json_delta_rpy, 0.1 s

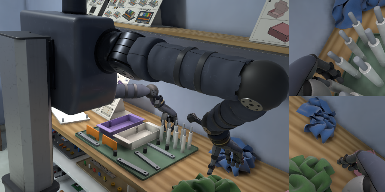R 359 -403 152, 0 0 -100, 98 -19 0, 96, tips 15 -12 123, 21 106 124, 4 106 125, -13 107 122, -28 104 102. L 634 5 62, 0 0 -100, -73 68 0, 17, tips 15 -31 125, 24 -63 125, 6 -62 126, -10 -40 66, -21 -39 59. Base. Camera -450 -694 653, 74 60 -31, 65 -76 8

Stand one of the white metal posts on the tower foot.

{"left": {"grip": 0.09, "thumb": {"thumb_x": 1.0, "thumb_y": -8.0, "thumb_z": -1.9}, "index": {"index_x": -0.9, "index_y": 2.8, "index_z": -0.8}, "middle": {"middle_x": 0.0, "middle_y": 4.2, "middle_z": -1.9}}}
